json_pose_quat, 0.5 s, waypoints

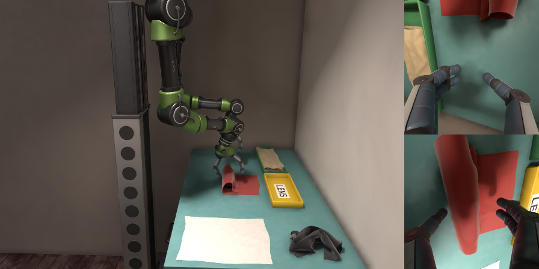R 326 12 853, 26 0 -97, 97 -1 26, 90, tips 0 -54 146, 12 53 147, -12 53 147. L 345 222 895, 24 0 -97, -97 0 -24, 39, tips 0 29 145, 12 -27 147, -12 -28 147. Base. Camera 266 -1498 1491, -5 96 -28, 100 5 -1
{"right": {"position": [0.326, 0.012, 0.853], "rotation": [0.092, 0.704, 0.698, 0.093], "gripper": 0.090, "thumb": [0.000, -0.054, 0.146], "index": [0.012, 0.053, 0.147], "middle": [-0.012, 0.053, 0.147]}, "left": {"position": [0.345, 0.222, 0.895], "rotation": [0.085, -0.701, 0.703, -0.086], "gripper": 0.039, "thumb": [0.000, 0.029, 0.145], "index": [0.012, -0.027, 0.147], "middle": [-0.012, -0.028, 0.147]}, "base": [0.000, 0.000, 0.000]}

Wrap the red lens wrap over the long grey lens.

{"right": {"position": [0.339, 0.013, 0.860]}, "left": {"position": [0.345, 0.222, 0.894], "thumb": [0.000, 0.028, 0.145], "index": [0.012, -0.028, 0.146], "middle": [-0.012, -0.027, 0.147]}}
